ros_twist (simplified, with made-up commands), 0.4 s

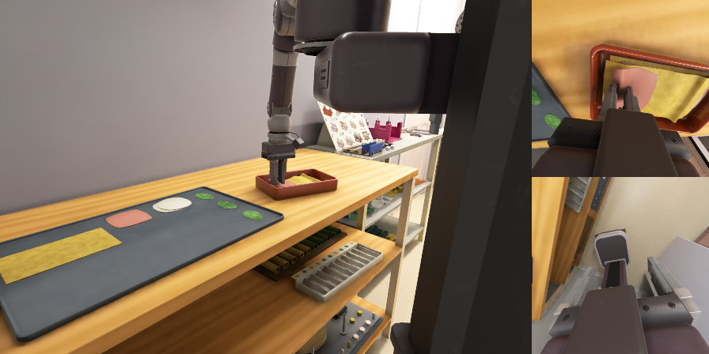R 322 -139 1098, 0 0 -100, 0 -100 0, 94. L 522 276 900, -1 0 -100, 49 -87 0, 16. Base. Camera -437 267 1195, 96 5 -29, 5 -100 2

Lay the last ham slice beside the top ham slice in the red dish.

right_twist: {linear: {x: 0.000, y: 0.000, z: 0.000}, angular: {x: 0.00, y: 0.00, z: 0.00}}
right_gripper: {position: 0.094}
left_twist: {linear: {x: -0.002, y: 0.006, z: -0.002}, angular: {x: 0.00, y: 0.01, z: 0.00}}
left_gripper: {position: 0.032}
cmd_vel: {linear: {x: 0.000, y: 0.000}, angular: {z: 0.000}}
